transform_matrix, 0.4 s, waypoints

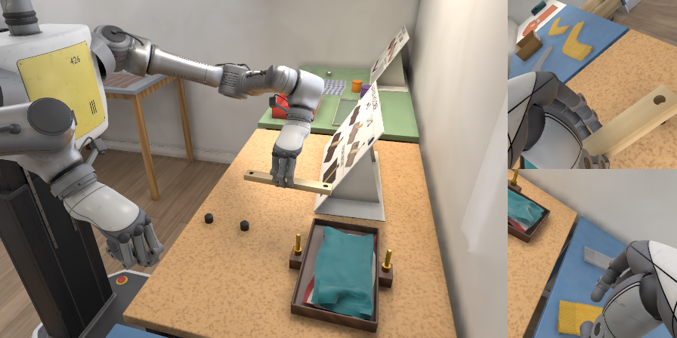R 485 -323 204, 3 -1 -100, 98 -17 3, 14, tips 16 30 122, 18 72 124, 7 47 80, -11 43 71. L 641 86 143, -1 -2 -100, 11 99 -2, 24, tips 15 -30 134, 24 -71 135, 6 -71 135, -11 -70 131. Base. Camera 809 -685 627, -26 82 -50, 96 29 -3
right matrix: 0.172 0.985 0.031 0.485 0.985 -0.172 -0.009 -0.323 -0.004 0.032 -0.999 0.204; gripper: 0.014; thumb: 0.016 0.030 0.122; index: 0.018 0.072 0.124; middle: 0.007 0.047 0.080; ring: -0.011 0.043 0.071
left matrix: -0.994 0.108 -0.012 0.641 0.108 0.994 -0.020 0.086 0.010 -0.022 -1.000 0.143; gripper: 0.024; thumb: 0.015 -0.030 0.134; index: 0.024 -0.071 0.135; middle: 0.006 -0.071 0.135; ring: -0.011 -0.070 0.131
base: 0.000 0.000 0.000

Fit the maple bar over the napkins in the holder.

right matrix: 0.172 0.985 0.032 0.485 0.985 -0.172 -0.009 -0.324 -0.003 0.033 -0.999 0.203; gripper: 0.013; thumb: 0.017 0.030 0.122; ring: -0.011 0.044 0.071
left matrix: -0.998 0.064 -0.003 0.747 0.064 0.998 -0.023 0.010 0.001 -0.024 -1.000 0.132; gripper: 0.010; thumb: 0.016 -0.057 0.124; index: 0.023 -0.055 0.131; middle: 0.006 -0.063 0.132; ring: -0.011 -0.066 0.131
